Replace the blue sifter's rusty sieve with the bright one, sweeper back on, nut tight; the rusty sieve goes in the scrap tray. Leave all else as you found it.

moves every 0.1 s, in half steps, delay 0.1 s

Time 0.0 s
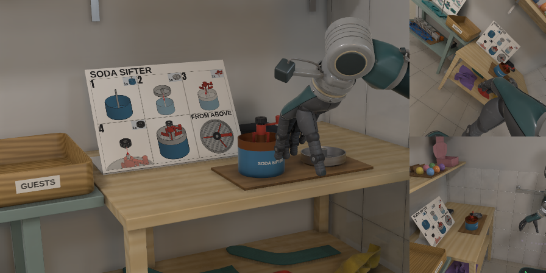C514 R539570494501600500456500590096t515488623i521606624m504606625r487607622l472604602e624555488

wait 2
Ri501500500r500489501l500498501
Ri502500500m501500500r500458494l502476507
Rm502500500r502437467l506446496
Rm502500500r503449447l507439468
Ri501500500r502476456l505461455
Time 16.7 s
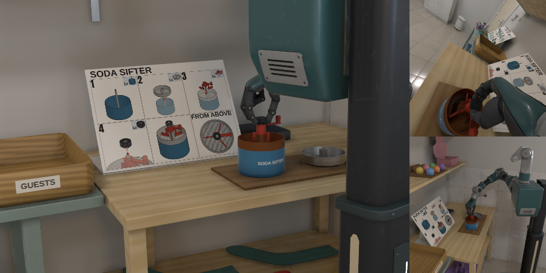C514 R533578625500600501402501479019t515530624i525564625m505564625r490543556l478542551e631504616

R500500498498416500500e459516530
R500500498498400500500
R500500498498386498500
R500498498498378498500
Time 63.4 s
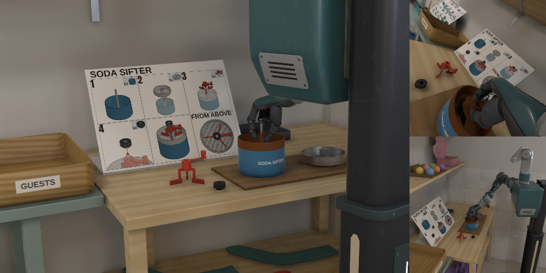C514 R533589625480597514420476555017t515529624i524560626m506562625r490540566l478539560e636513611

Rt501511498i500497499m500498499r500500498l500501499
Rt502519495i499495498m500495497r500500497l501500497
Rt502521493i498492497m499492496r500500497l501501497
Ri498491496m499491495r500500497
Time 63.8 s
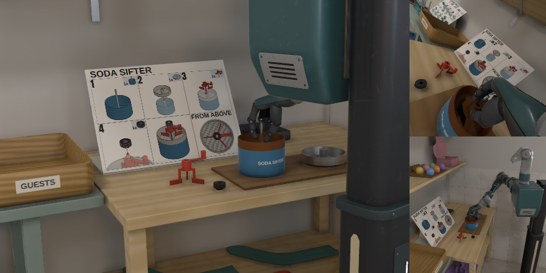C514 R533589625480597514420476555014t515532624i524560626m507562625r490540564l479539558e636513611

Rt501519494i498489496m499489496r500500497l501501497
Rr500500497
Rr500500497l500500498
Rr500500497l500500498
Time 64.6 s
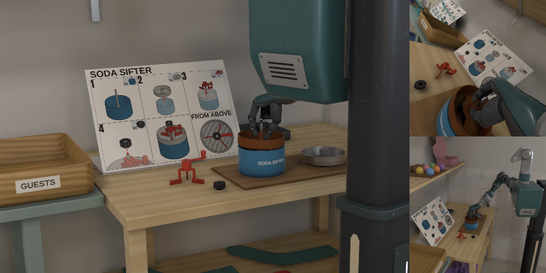C514 R533585625480597513420476555013t515532624i524559625m506561625r491541558l479541552e638512610

R500418500t501520493i498491497m500491496r499501499l500501499
R500418502
R501428508500502500500
R507448537500504500500r500501499
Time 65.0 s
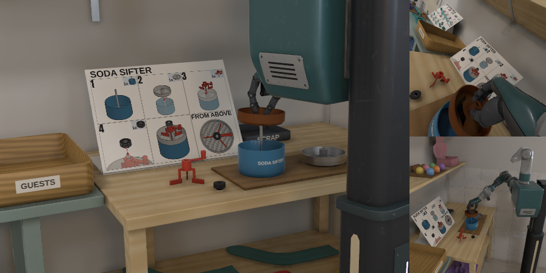C514 R533569626480597514420476556013t515532624i523559625m506561625r490541557l478542552e643510605

R512470567500506500500
R517490596502510500500
R520500612502512500500
R521506618500512500500
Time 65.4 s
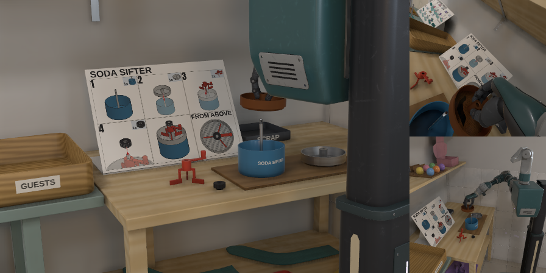C514 R536566644481597515424476560013t515532624i523559625m506561625r490542556l478542551e643509605

R523508621500512500500
R523508619502512500500
R521508618502512500500
R517510620502514500500
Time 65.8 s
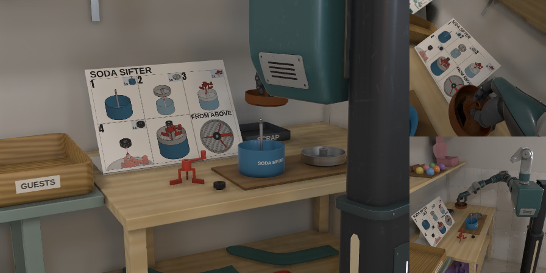C514 R541568670482597516429476566013t515532624i523559625m506561625r490542556l478542551e639509610

R513514624502514500500
R507520623502516500500
R497524622502518500500
R485532619502520500500
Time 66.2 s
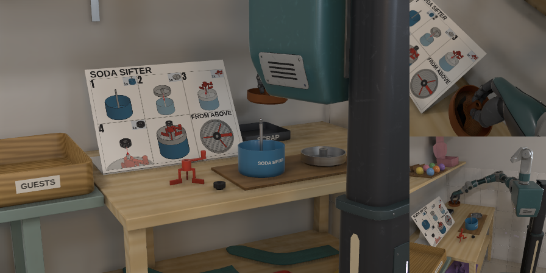C514 R542572696484597518437476574013t515532624i523559625m506561625r490542556l478542551e627510618

R473540614502522500500e392488560
R468552608502522500500
R469554600504520498500
R478568566502514498500
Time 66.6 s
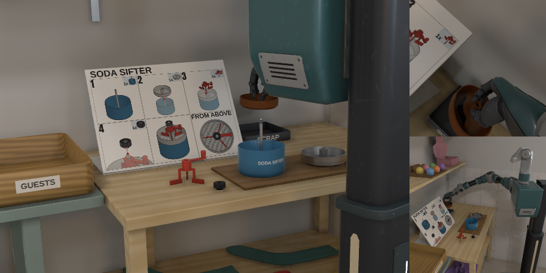C514 R537582719487597520448476582013t515532624i523559625m506561625r490542556l478542551e604512629

R488564539502510500500
R497548514
R498528500
R499512494
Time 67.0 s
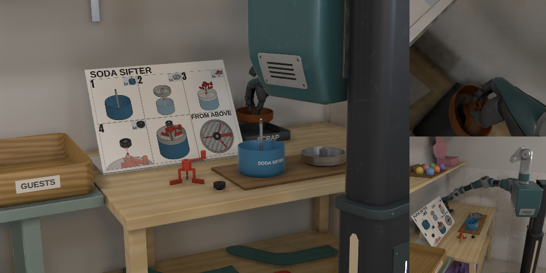C514 R535593725487597520451476584013t515532624i523559625m506561625r490542556l478542551e595519630

hold
hold
hold
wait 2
R501520490500500496500
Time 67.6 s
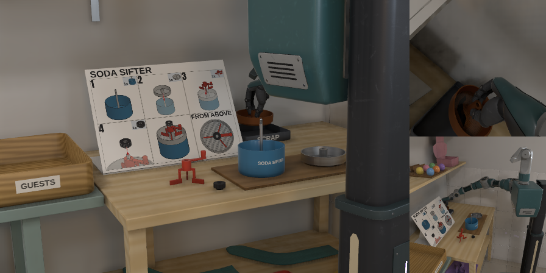C514 R535594725487597521451476584013t515532624i523559625m506561625r490542556l478542551e594520630

R503542490501500492500
R503552490
R503542492500500496500
R503534492
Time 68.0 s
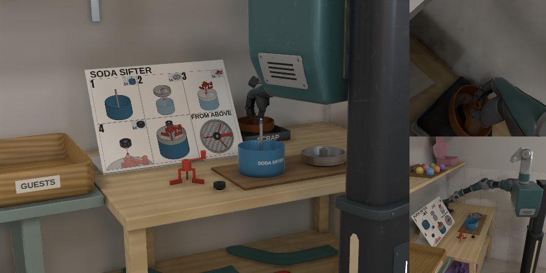C514 R536602725491597521450478584013t515532624i523559625m506561625r490542556l478542551e590526630

R501524492
R499512492
hold
hold
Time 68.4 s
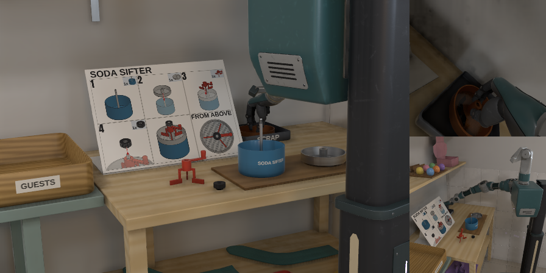C514 R536606725492597521450478584013t515532624i523559625m506561625r490542556l478542551e589529629

Rt501515496i499493498m500492497r500501499
Rt500505499i500498499m500497499r500501500
Rt500499500i500501500m500501500r500499500
R499502492t500499500i500501500m500501500r500499500
Rt500498500i500502500m500502500
Rt500498500i500502500m500502500
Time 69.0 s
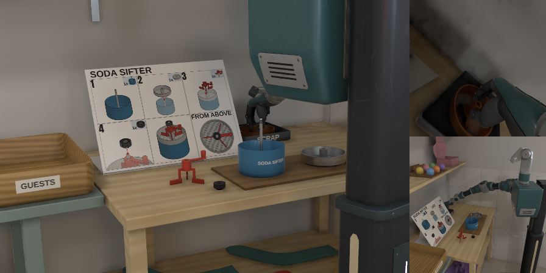C514 R536607724492598521450478584017t515530625i524561626m506563626r490542556l478542551e589529629

Rt500497500i499503500m500503500
hold
Rt501500500i500503500m500501500r500499502l500499501
Rr500499506l501498505
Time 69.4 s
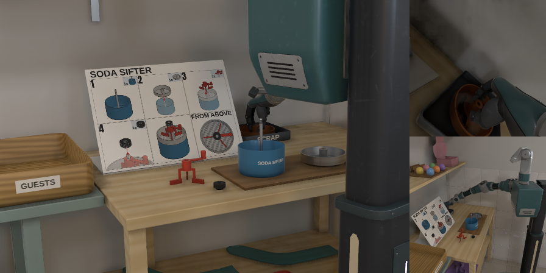C514 R536607724492598521450478584023t515527625i523564626m506566626r490541557l478541551e589529629

R501492494t500499500i501503500m500501500r500499505l500499504
R501472494t500494500i501507500m500506500l500499503e506480505
R501448490500500502500r500500502l500500502e522458506
R506428482498502504500r500500502
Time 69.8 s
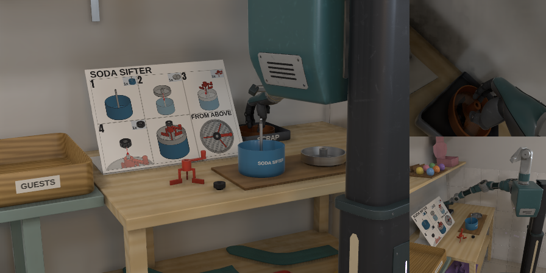C514 R536602725491597521450478584032t515523625i524570626m506570626r490540562l478540556e591524630

R511426467496506502500r500500502l500500502
R521442450494512499500r500500502l500500502
R526464436494516499500m500500499r500500502
R531480429494518499500r500500502
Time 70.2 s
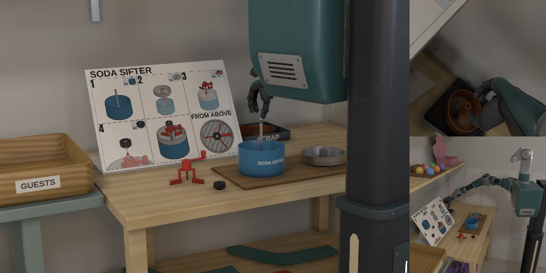C514 R540591717492598518457480588035t515522624i524572626m506572626r490540564l478540558e603512629

R536490415492524499500l501500501
R546498398492530499500e577492469
R553504386490532497500
R555506383490534497500l500499500
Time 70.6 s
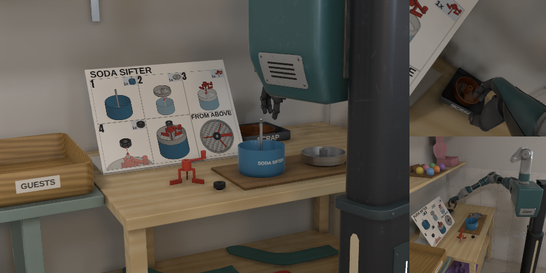C514 R549590698496599515475484595035t515522624i524572626m506572625r490540566l479540559e620511623

R555510383488534497500
R555510383488534497500
R555510385488534499500
R555510383488534499500
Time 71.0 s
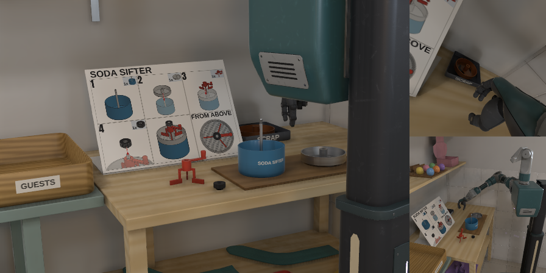C514 R561591674499600509499491600035t515522624i524572626m506572625r490540566l479539559e632511615

R555510385488532499500
R554510389488532499500
R547510402490528499500
R538508419492522499500
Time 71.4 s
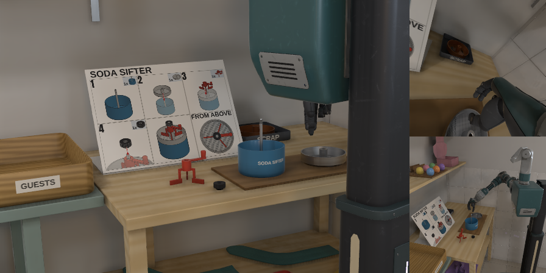C514 R572593652500600503521497598035t515522624i524572626m506572625r490540566l479539559e641511608

R525508446492516499500
R515506469
R505502484496504500500
R503500492
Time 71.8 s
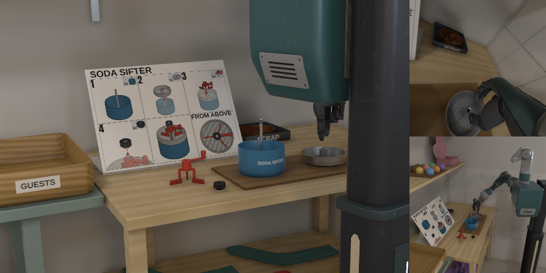C514 R576594645500600500528500596035t515522624i524572626m506572625r490540566l479539559e643511605

R500500496
hold
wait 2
R500518496
R500536496t500503500i500497500m500498500
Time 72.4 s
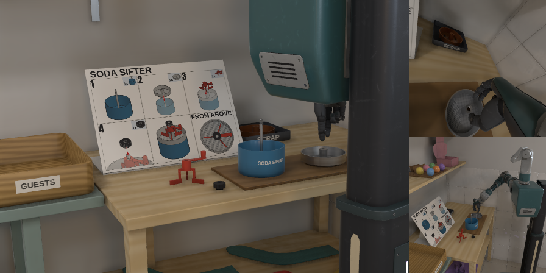C514 R576594644500600500528500596035t515522624i524572626m506572625r490540566l479539559e643511606

R500544498t500509500i500491500m500492500
R498538498t500503500i500497500m500497500
R500530498t500507498i499497499m500497499r500500499
R500520496t500502500i499497500m500499500r500500501
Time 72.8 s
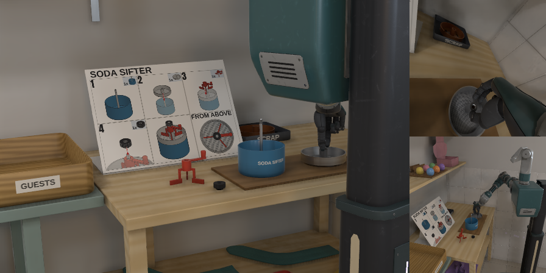C514 R576602644500600500528500596024t515527624i524566626m506567625r490540566l479539559e640513608

R500510496t500503500i500495500m500496500
Rt500497501m500497501r500500501
Ri500497500m500496500
Rt500505499i499497500m500499500r500500499
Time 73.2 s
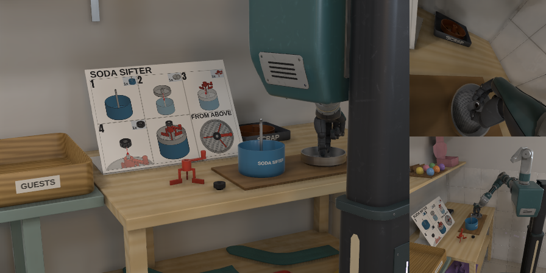C514 R576605644500600500528500596020t515527625i524562626m506563625r490540566l479539559e639513609

Rt501515496i499494498m500496498r500500497l500501498
Rt502521494i499491497m500493497l501500497
Rt502516495m500495497r500500497l501501497
Ri498490497m500494498r500500497l501501498
